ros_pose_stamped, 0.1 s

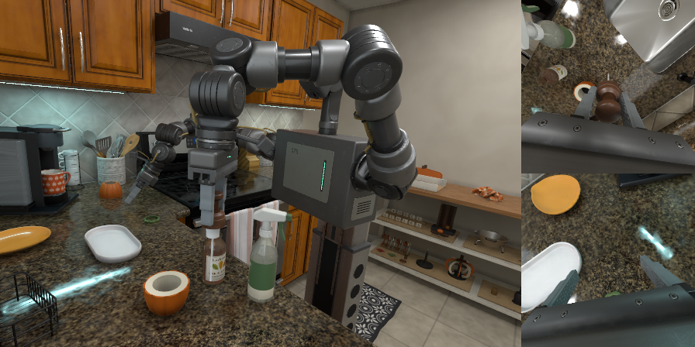R 583 -486 110, 56 -19 -80, -31 -95 1, 110. L 587 214 288, 0 0 -100, 76 65 0, 41. Base. Camera 810 639 480, -59 -77 -23, -80 59 8
right_pose: {position: {x: 0.5832, y: -0.4857, z: 0.1099}, orientation: {x: 0.938, y: -0.147, z: 0.308, w: 0.056}}
right_gripper: {position: 0.1100}
left_pose: {position: {x: 0.5873, y: 0.2140, z: 0.2879}, orientation: {x: 0.420, y: 0.907, z: 0.001, w: 0.002}}
left_gripper: {position: 0.0415}
base: {forward: 0.0000, left: 0.0000, turn_left: 0.000}

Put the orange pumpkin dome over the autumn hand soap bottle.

right_pose: {position: {x: 0.5839, y: -0.5459, z: 0.1069}, orientation: {x: 0.928, y: -0.192, z: 0.311, w: 0.075}}
left_pose: {position: {x: 0.5874, y: 0.2142, z: 0.2879}, orientation: {x: 0.420, y: 0.907, z: 0.001, w: 0.001}}
left_gripper: {position: 0.0317}
base: {forward: 0.0003, left: 0.0000, turn_left: 0.000}
